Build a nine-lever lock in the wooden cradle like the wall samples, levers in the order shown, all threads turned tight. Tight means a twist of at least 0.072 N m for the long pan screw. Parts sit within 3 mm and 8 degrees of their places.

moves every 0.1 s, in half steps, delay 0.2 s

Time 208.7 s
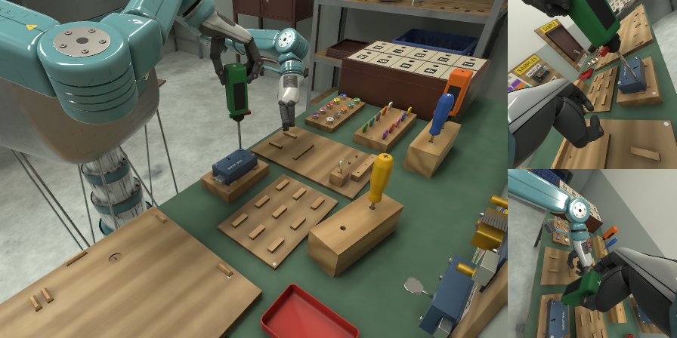C539 R488566414501600500598499518036t508519624i521568625m504572625e451535339 L517606423499598480505520598004t517467606i518439608m507457574e470567504

Rt519538488i499483494
Rt523538489i499484495m499485496
Rt523539488
Rt524539488
hold
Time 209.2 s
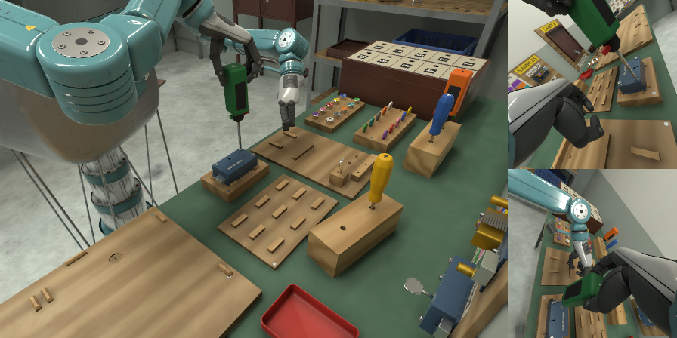C539 R488566415502600500598498520035t503518623i522565624m505572625e450535339 L517606423499598480505520598004t517467606i518439608m507457574e470567504

R501508496t525539487i498483494
hold
Rt526540486
R503510495
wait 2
R502506498500498502500
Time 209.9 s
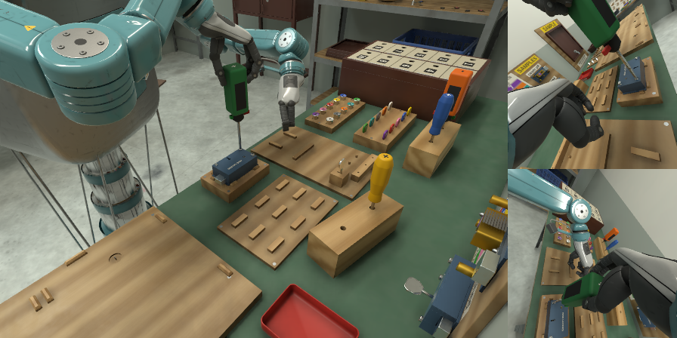C539 R488566415502600500598498521036t505518623i521566624m505572625e450535339 L517606423499598480505520598004t517467606i518439608m507457574e470567504

R502504498500488502500
R502500498498484502500t525540486m498485495
R500498498498482502500
R500496500500482500500
R500494500500480500500t521540486i499481494m500487496e496490486
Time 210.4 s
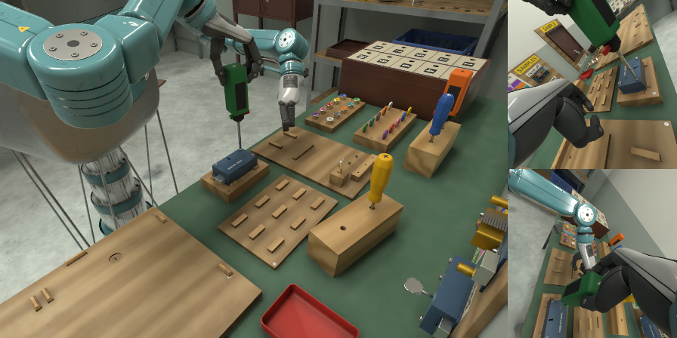C539 R488566414501600499594499533036t510518624i521567625m504571625e450534337 L517606423499598480505520598004t517467606i518439608m507457574e470567504

R500492502500480500500
R502492502500480500500
R500492502502482500500t516540485i500479493
R500492502502482500500
R500492502500480500500
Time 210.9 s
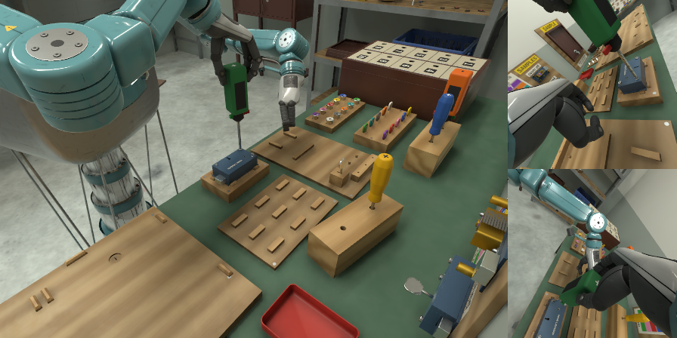C539 R488566414501600500585499553036t519518625i520569625m503569625e448533333 L517606423499598480505520598004t517467606i518439608m507457574e470566504

R500492502500478500500t510538486i499478492m500490496
R498492502500478502500t507538487i499477492
R498492502500480502500t504537487
R500492502500480500500
R500494502500478500500t500536487m501493497
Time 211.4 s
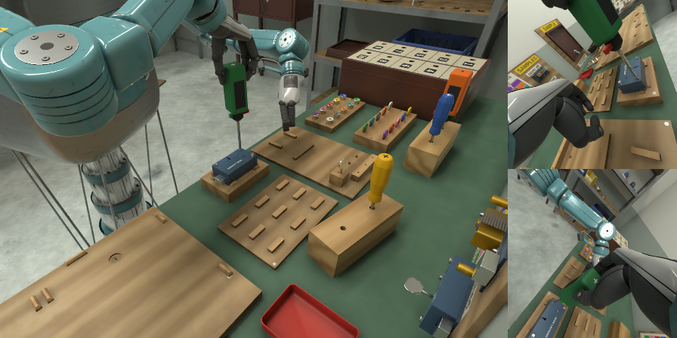C539 R488565414501600500572499570034t527520625i519569625m503567624e447533330 L517606423498598480505520598004t517467606i518439608m507457574e470566504

R498496500500476500500t497536488
R498496500500478502500
R500500498500486502500t493535488i502476492
R500500500
Rt492535488
